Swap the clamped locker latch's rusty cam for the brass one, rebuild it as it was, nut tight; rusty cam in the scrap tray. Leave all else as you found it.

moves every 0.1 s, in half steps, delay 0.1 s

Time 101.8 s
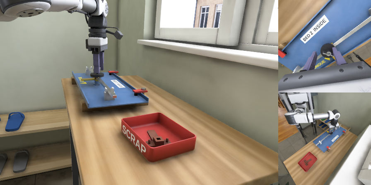C517 R459539449500600500498500400052e442481361

R468500538500472500500
R494500541502472501500
R518500539500472503500
R539500525500472500500e514522528
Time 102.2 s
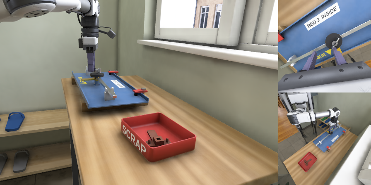C517 R454539455500600500515500401053e443481366

R548500509500472500500
R544500489501472498500
R530502470500472500500
R509500456498472499500
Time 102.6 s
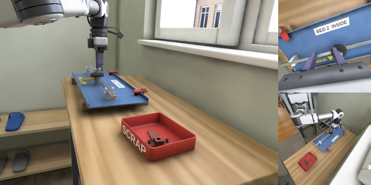C517 R462539458500600500534500406052e445485370

R488500450500472500500
R464500455501470498500
R447502464500470500500
R442502483498472499500
